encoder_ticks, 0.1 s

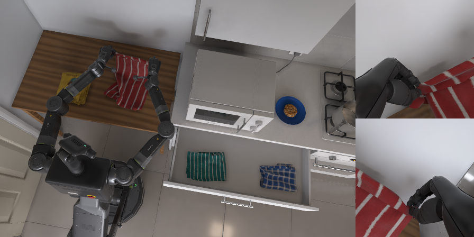R joints 101 36 -91 65 38 -29 63, 810 -231 973, 59 12 -80, 80 -1 60, 0, tips 12 39 124, 24 49 125, 5 55 126, -10 43 56, -22 42 51. L joints 98 6 -83 42 30 -34 63, 841 30 974, 59 -15 -80, -80 2 -60, 0, tips 14 -38 124, 21 -53 126, 3 -52 126, -13 -47 122, -28 -49 109. Torso joints 182. Base. Camera -76 -457 2441, 34 0 -94, 14 -99 5
3201,2456,1015,2790,2477,1720,2763,0,12,39,124,24,49,125,5,55,126,-10,43,56,-22,42,51,3167,2117,1109,2529,2392,1658,2764,0,14,-38,124,21,-53,126,3,-52,126,-13,-47,122,-28,-49,109,182,0,0,2048

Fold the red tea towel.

3184,2451,1019,2780,2469,1726,2766,0,20,76,104,18,32,116,5,36,115,-10,43,56,-21,41,52,3154,2104,1110,2497,2398,1677,2751,0,20,-76,104,19,-30,115,5,-41,119,-13,-47,122,-28,-49,109,182,0,0,2048
